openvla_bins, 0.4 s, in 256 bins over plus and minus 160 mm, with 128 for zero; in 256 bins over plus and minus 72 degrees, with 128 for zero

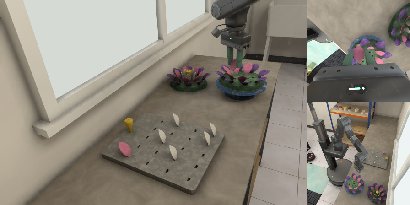R 324 -158 942, 15 84 53, -47 -41 78, 35. Base. Camera 547, -8 -86 -50

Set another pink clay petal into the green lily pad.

200 105 168 132 169 150 67 128 128 128
